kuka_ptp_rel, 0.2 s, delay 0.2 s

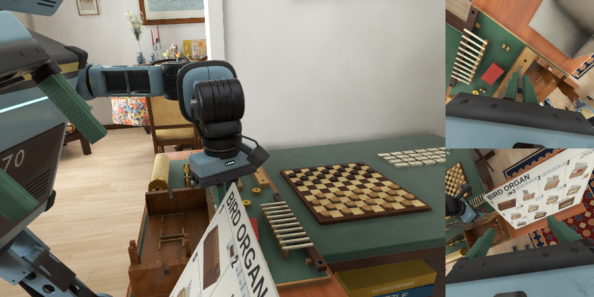R joints 131 74 -65 134 -83 95 -118, 402 -294 365, 49 11 -87, 3 -99 -11, 110. L joints 115 2 -90 74 -92 90 15, 521 -48 151, 2 0 -100, -84 -54 -2, 11. Torso joints 413. Base. Camera 561 -511 453, -8 93 -36, 100 7 -5

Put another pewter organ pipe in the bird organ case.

L: GRIP(0.0)
